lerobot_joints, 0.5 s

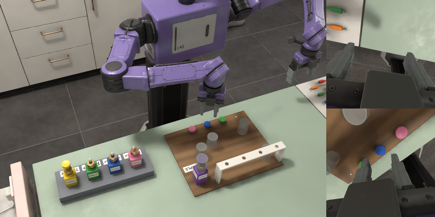R joints 96 38 91 111 -46 -114 145, 440 -90 967, 0 -1 -100, -57 -82 1, 39. L joints 152 69 31 117 -42 -101 67, 432 339 982, 0 0 -100, 0 -100 0, 94. Torso joints 712. Base. Camera 1214 -629 1971, -62 28 -73, 41 91 0
{"right_j1.pos": 96.4, "right_j2.pos": 37.7, "right_j3.pos": 91.0, "right_j4.pos": 110.5, "right_j5.pos": -45.7, "right_j6.pos": -114.2, "right_j7.pos": 145.4, "right_grip.pos": 42, "left_j1.pos": 152.5, "left_j2.pos": 69.4, "left_j3.pos": 31.1, "left_j4.pos": 116.9, "left_j5.pos": -41.7, "left_j6.pos": -100.7, "left_j7.pos": 67.3, "left_grip.pos": 100, "t1.pos": 711.9, "forward.pos": 0.0, "left.pos": 0.0, "turn_left.pos": 0.0}

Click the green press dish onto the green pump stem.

{"right_j1.pos": 92.2, "right_j2.pos": 25.0, "right_j3.pos": 89.6, "right_j4.pos": 104.2, "right_j5.pos": -52.6, "right_j6.pos": -109.4, "right_j7.pos": 146.8, "right_grip.pos": 42, "left_j1.pos": 152.4, "left_j2.pos": 69.4, "left_j3.pos": 31.1, "left_j4.pos": 116.9, "left_j5.pos": -41.8, "left_j6.pos": -100.6, "left_j7.pos": 67.3, "left_grip.pos": 100, "t1.pos": 712.2, "forward.pos": 0.0, "left.pos": 0.0, "turn_left.pos": 0.0}
